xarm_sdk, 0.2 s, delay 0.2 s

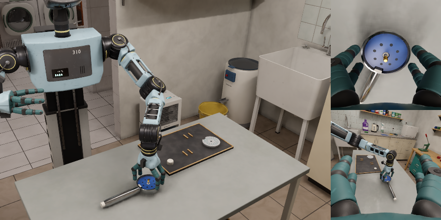R 435 -172 400, 20 98 -7, 97 -18 18, 112, tips 19 -66 131, 19 66 131, -19 66 131, -19 -66 131. L 568 172 40, 0 0 -100, 84 54 0, 88, tips 19 52 131, 19 -52 131, -19 -52 131, -19 52 131. Base. Camera 1518 -270 932, -77 41 -48, 45 89 3
right.set_servo_cartesian([435.4, -172.3, 400.5, 111.7, -79.1, 147.3])
right.set_gripper_position(850)
right.move_thumb(18.6, -65.8, 131.2)
right.move_index(18.6, 65.7, 131.2)
right.move_middle(-18.6, 65.7, 131.2)
right.move_ring(-18.6, -65.7, 131.2)
left.set_servo_cartesian([567.9, 172.4, 40.2, -180.0, 0.1, 122.6])
left.set_gripper_position(666)
left.move_thumb(18.9, 51.8, 130.7)
left.move_index(18.6, -51.9, 131.0)
left.move_middle(-18.6, -52.0, 131.0)
left.move_ring(-18.6, 51.8, 131.1)
base.move(0.0, 0.0, 0.0)

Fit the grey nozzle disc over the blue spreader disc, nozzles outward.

right.set_servo_cartesian([435.6, -172.6, 400.3, 111.7, -79.0, 147.4])
left.set_servo_cartesian([553.9, 211.5, 83.9, -180.0, 0.1, 130.7])
left.set_gripper_position(726)
left.move_thumb(18.9, 55.8, 130.7)
left.move_index(18.6, -55.9, 131.0)
left.move_middle(-18.6, -56.0, 131.0)
left.move_ring(-18.6, 55.8, 131.1)
base.move(0.1, -0.1, 0.0)
